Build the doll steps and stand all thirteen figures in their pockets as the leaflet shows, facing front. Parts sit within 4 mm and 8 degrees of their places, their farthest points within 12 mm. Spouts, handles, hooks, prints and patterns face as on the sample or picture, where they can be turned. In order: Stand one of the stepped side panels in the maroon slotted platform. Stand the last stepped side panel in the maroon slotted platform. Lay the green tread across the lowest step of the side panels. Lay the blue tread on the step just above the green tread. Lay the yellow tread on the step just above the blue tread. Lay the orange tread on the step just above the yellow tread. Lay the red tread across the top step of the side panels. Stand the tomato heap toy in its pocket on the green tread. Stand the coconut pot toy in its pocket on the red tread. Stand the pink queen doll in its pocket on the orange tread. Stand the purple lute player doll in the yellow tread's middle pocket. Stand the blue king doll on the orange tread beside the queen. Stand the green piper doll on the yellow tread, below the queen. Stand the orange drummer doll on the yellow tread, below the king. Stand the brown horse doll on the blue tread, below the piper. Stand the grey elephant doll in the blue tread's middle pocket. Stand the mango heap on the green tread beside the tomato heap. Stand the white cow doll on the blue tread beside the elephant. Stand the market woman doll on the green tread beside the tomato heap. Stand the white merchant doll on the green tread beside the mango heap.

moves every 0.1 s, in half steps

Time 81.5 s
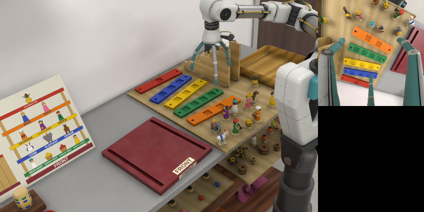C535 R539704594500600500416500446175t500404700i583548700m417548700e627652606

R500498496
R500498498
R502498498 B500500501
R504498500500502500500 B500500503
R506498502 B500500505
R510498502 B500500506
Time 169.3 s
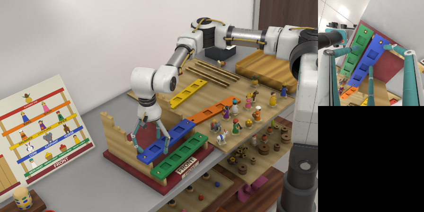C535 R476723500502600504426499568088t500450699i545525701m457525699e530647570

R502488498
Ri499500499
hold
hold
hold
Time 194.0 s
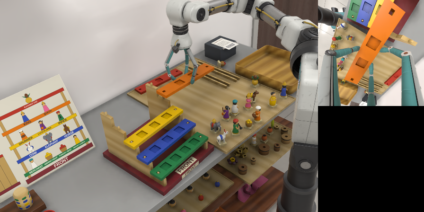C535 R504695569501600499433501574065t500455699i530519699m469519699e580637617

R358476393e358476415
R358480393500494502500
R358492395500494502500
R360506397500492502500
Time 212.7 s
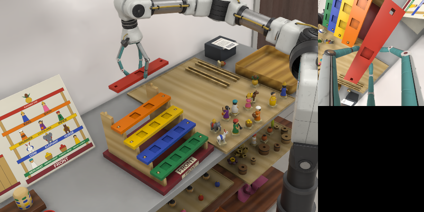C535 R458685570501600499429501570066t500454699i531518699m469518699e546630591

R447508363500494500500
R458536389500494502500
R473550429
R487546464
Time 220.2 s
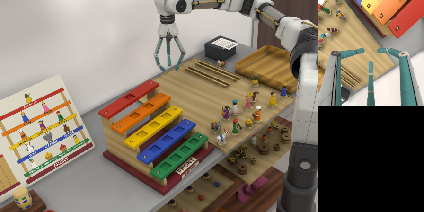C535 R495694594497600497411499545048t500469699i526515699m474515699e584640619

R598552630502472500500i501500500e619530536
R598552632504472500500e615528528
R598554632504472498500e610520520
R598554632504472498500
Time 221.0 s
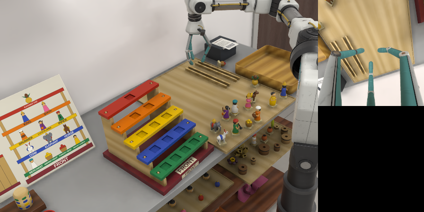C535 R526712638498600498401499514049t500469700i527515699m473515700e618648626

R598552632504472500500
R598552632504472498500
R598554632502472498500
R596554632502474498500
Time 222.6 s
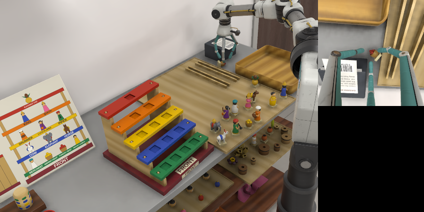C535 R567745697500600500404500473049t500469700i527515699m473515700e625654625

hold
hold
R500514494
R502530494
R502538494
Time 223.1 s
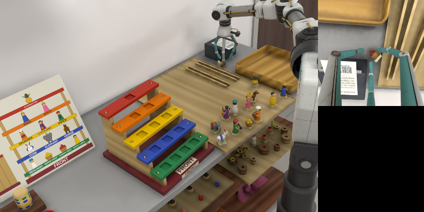C535 R567747697500600500404500473049t500469700i527515699m473515700e624655625

R502534496
R502522496
hold
hold
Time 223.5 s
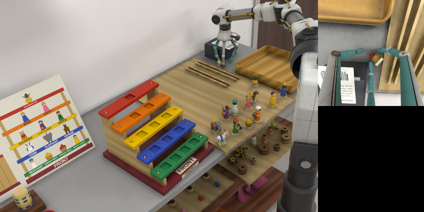C535 R567752697500600500404500473049t500469700i527515699m473515700e623656625

Rt500503500i498499500m503499500
Rt500509500i493496500m508496500
Rt500511500i490494500m510494500
Rt500503499i495498499m504497499
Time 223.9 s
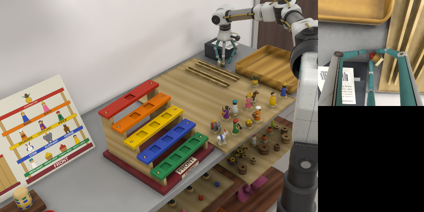C535 R567752697500600500404500473034t500478700i521512700m480512700e623656625

Rt500506498i491495497m509495497
Rt500508497i488494496m512494496
Rt500507498
hold
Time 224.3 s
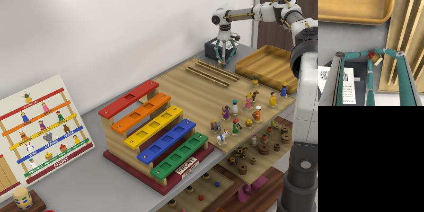C535 R567752697500600500404500473026t500484697i520508698m481508699e623656625

R502494496
R502482496
R500466496
R500448494
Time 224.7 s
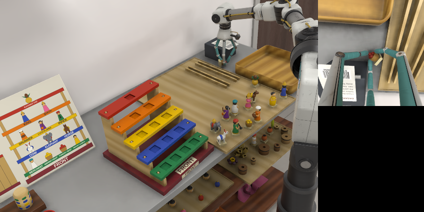C535 R567750698500600500404500473026t500484697i520508698m481508699e623656625

R500438494m512497497
R502442494
R504452496
R502466496
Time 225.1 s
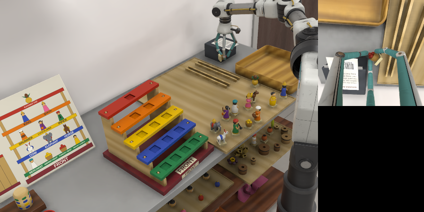C535 R567741697500600500404500473026t500484697i520508698m481508699e626654625

R500478496
hold
hold
hold
hold
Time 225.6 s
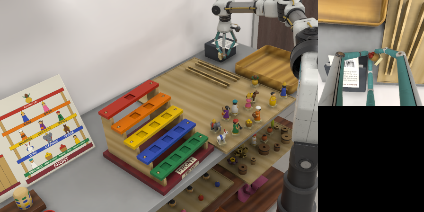C535 R567740697500600500404500473026t500484697i520508698m481508699e626653625

R502476496
R500458494502500500500
R486454482508492500500
R469466467518482498500i488498497
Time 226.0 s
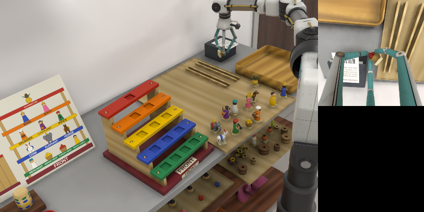C535 R566735697500600502404501471026t500484697i520508698m481508699e627652625

R445482449526472496500
R429490437532466495500
R425496431534462493500
R427498433536460493500
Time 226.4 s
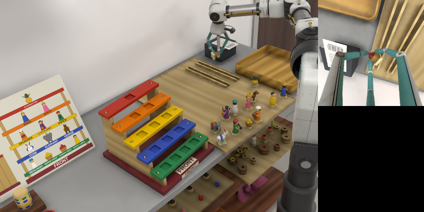C535 R555734689501598520411511455026t500484697i520508698m481508699e632652624

R431500437538460491500
R435500441538460489500i488497497m512498497
R435500441538460485500
R435500441538460481500e466508505
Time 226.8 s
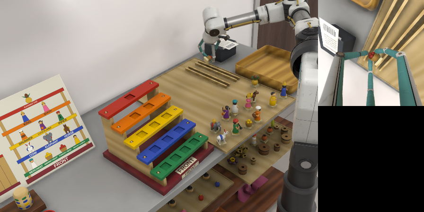C535 R546733682501592538423525442026t500484697i520508698m481508699e632653624

R435502441540462479500
R437500443540464477500t500501500
R437502443540466475500
R437502445539466471500
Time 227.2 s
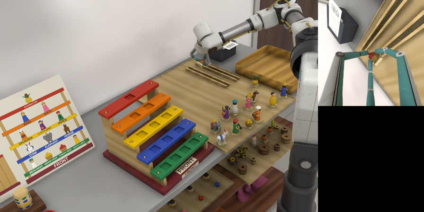C535 R534733674503580560443551436026t500484697i520508698m481508699e623655625

R437502445539468469500
R437504445539470467500
R435506443539472465500e398526490
R431506443539474465500
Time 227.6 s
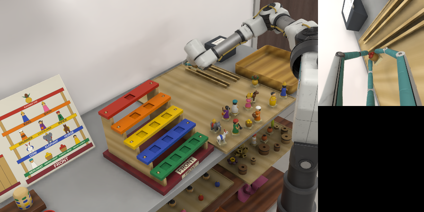C535 R524734666505564576466573441026t500484697i520508698m481508699e609660625

R433508443539476463500
R437514447539478461500
R445524453537482459500
R455532461537484459500
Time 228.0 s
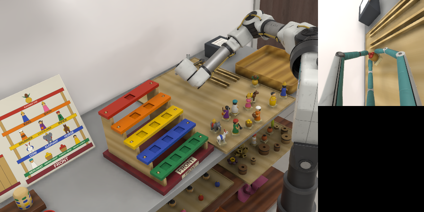C535 R514735659507545589490589455026t500484697i520508698m481508699e591665620

R469540471531488467500
R482542480522492474500
R494532490
R498518494506496492500
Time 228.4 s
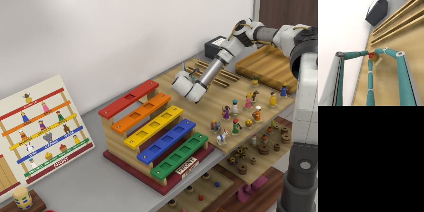C535 R511741657509533594505594466026t500484697i520508698m481508699e579672615

R500508496
hold
hold
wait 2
R502506498
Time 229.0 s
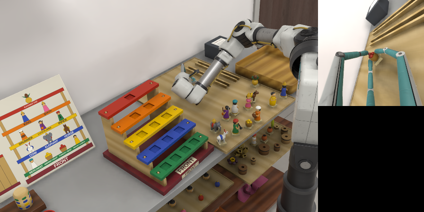C535 R510742657508533594506594467026t500484697i520508698m481508699e579672615

R502516498
R502520498
R502516496e488506494
R502508498
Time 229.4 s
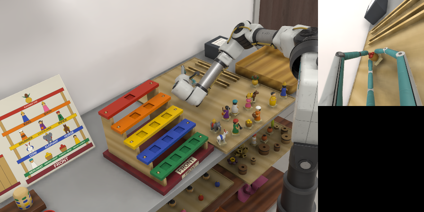C535 R510745657508533594506594467026t500484697i520508698m481508699e578674614

Ri491498498m509498498
Rt500501500i497499499m503499499
R500498496t500499500i501500500m499500500
Rt500499500i501501500m499501500
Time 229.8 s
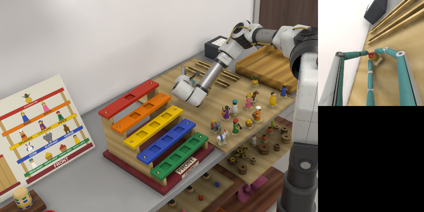C535 R510746657508533594506594467028t500483698i521508699m480508699e578673614

Rt500498500i501502500m499501500
Rt500497500i502502500m498502500
Rt500493500i504503500m496503500
Rt500490501i505505500m494505500
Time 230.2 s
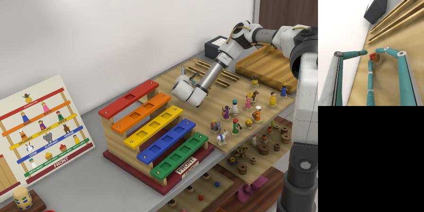C535 R510746657508533594506594467035t500479698i524511699m477510699e577673614

Rt500491501m495505500
Rt500494501
R502494498t500497501i501501501
R502478498
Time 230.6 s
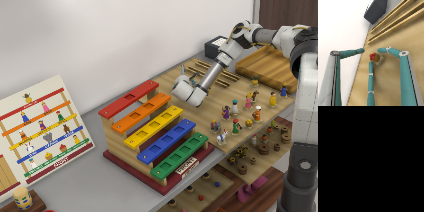C535 R510746657508533594506594467049t500469699i527515699m472515699e577673614

R502462498
R502452498498500500500
R502454498490500498500
R504464500468494493500
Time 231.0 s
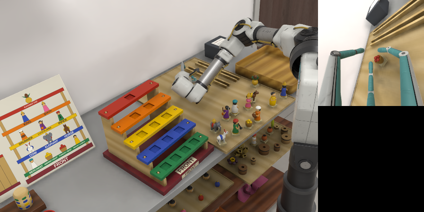C535 R510740657508534594506594465050t500469699i528515700m472515699e580670615

R502472502446490491500
R504478504434486489500
R504480502432484489500t500502500i497499500m502499500
R502482502434482491500i497499499
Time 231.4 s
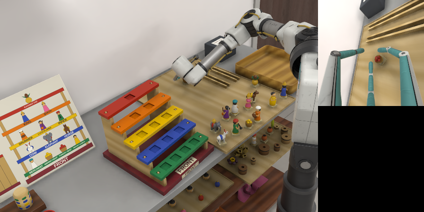C535 R511739657506561579514578439049t500469699i527515700m473515699e590662621

R500484502436482493500t500506499i491496498m508496499
R502486504436482493500t500502500i498499500m502499500
R502488504438482495500t500504499i496498499m504498499
R502488506438480495500t500499501i503501501m498501501e526470508
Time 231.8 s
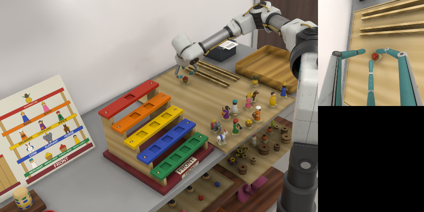C535 R511739656503585553525551418038t500474699i521513699m478513699e598656623

R502490506438480497500
R502490508432478497500
R502492510428476499500
R498498506440480501500
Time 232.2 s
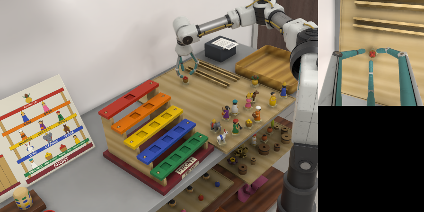C535 R511739656501598519536518408042t500472700i524513699m476514700e600653624

R498502500460486501500
R500506496478492502500
R502502494490496500500
hold
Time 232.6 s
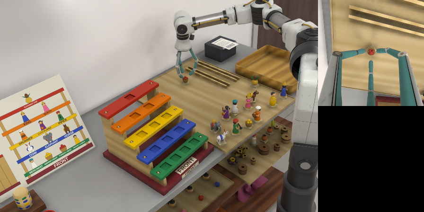C535 R510740655499600501542501409042t500472700i524513699m476514700e597653623

R502500496
hold
R502498498500500500500
hold
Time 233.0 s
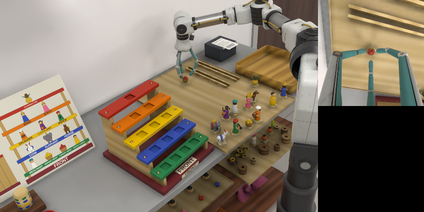C535 R510740655500600500542500409042t500472700i524513699m476514700e597653623

hold
hold
R502512498500480500500
R502526498500464500500
R502536498500466500500
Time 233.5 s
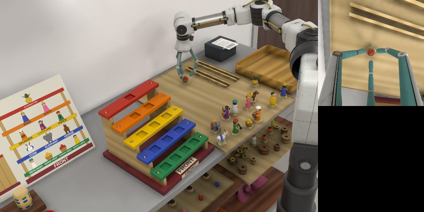C535 R510742655500600500549500413042t500472700i524513699m476514700e597654623

R502536498t500504500i498499500m503499500
R502524498t500509500i493496500m507496500
Rt500502499i498499499m502499499
Rt500506498i492496498m508495498
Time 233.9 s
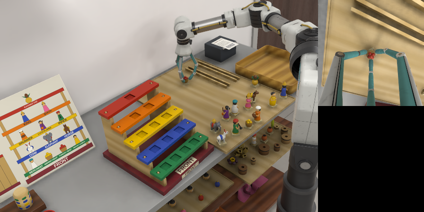C535 R511747655500600499557500418031t500479700i519511699m481511699e596656623

Rt500505500i497499500m504498500
Rt500503501i498499501m502499501
Rt500501499i497498499m503498499
Rt500504498i492495497m508495497
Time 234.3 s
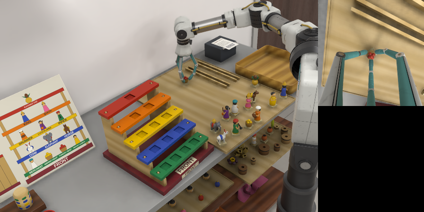C535 R511747655500600500557500418028t500480699i518510699m482510700e596656623

R502496496
R502484496t500507499i492496498m509495498
R502470496
R502454496t500506498e500484500
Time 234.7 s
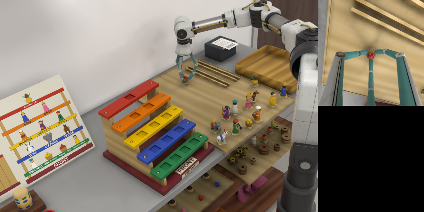C535 R511746655500600500557500418026t500481699i517510699m483510700e596655623

R502444496m509495497e502478500
R502446498
R502458498
R502470498
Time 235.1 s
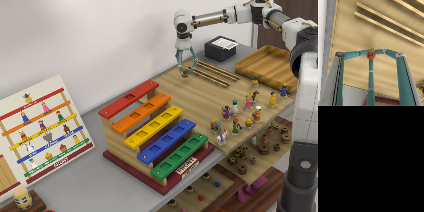C535 R511738655500600500556500417026t500481699i517510699m483510699e597652623

hold
R502488496
hold
hold
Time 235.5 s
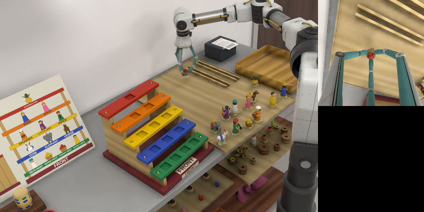C535 R511736655500600500556500417026t500481699i517510699m483510699e597651623

hold
R500482492
R500468482500502500500
R499448456500508500500
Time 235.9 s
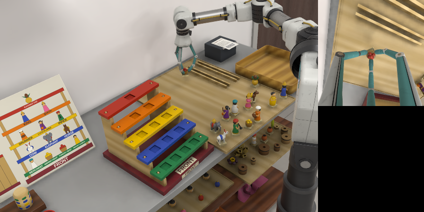C535 R510734654500600499556500417026t500481699i517510699m483510699e598651624

R499436422500514500500
R496432386500518500500
R495436358500520500500t500505499i491496497
R493446340498520500500
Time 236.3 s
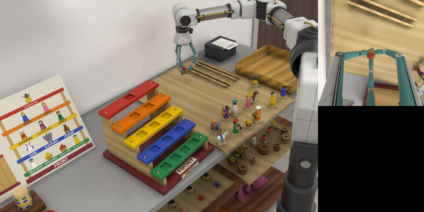C535 R510724636499600500548500412026t500481699i517510699m483510699e601648624

R493454330498518500500
R493460328498520500500
R493462328498520498500
R493464328498522500500e466476491
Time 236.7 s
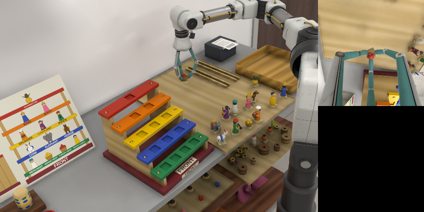C535 R508717609499600500538500407026t500481699i517510699m483510699e600647624

R493466328498522500500e456472489
R495466326498524500500e446470485
R495466328498524500500e440480483
R495466328496524498500e428478477
